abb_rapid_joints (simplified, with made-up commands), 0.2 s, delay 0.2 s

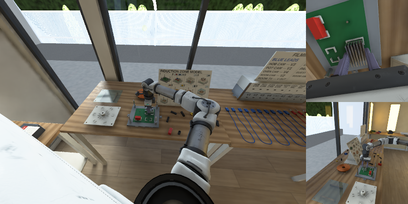R joints 12 90 -95 88 -90 85 -35, 720 299 50, 0 -1 -100, 93 36 -1, 39. Torso joints 672. Base. Camera 245 36 629, 66 32 -68, 44 -90 0
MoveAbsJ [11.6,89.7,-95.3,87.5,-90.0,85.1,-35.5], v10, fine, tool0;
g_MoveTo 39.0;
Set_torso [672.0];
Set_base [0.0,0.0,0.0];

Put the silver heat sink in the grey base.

MoveAbsJ [11.8,89.5,-95.5,87.7,-90.2,84.8,-36.0], v10, fine, tool0;
g_MoveTo 29.0;
